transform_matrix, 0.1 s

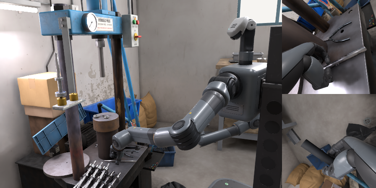R 431 -154 513, 79 -61 0, -12 -16 -98, 17, tips 17 30 124, 25 63 125, 6 64 125, -14 64 121. L 530 445 521, 17 12 -98, -81 59 -7, 0, tips 17 -40 106, 25 -62 108, 6 -44 66, -13 -41 58. Base. Camera -315 1150 1168, 66 -71 -24, -74 -67 -4
right matrix: -0.598 -0.122 0.792 0.431 -0.776 -0.162 -0.610 -0.154 0.203 -0.979 0.002 0.513; gripper: 0.017; thumb: 0.017 0.030 0.124; index: 0.025 0.063 0.125; middle: 0.006 0.064 0.125; ring: -0.014 0.064 0.121
left matrix: -0.567 -0.806 0.173 0.530 -0.800 0.588 0.117 0.445 -0.196 -0.072 -0.978 0.521; gripper: 0.000; thumb: 0.017 -0.040 0.106; index: 0.025 -0.062 0.108; middle: 0.006 -0.044 0.066; ring: -0.013 -0.041 0.058
base: 0.000 0.000 0.000

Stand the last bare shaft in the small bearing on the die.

right matrix: -0.598 -0.122 0.792 0.431 -0.776 -0.162 -0.610 -0.154 0.203 -0.979 0.003 0.513; index: 0.025 0.064 0.125; middle: 0.006 0.064 0.124
left matrix: -0.566 -0.806 0.173 0.529 -0.800 0.588 0.118 0.444 -0.197 -0.072 -0.978 0.527; thumb: 0.018 -0.044 0.105; index: 0.025 -0.056 0.106; middle: 0.006 -0.045 0.064; ring: -0.013 -0.041 0.057
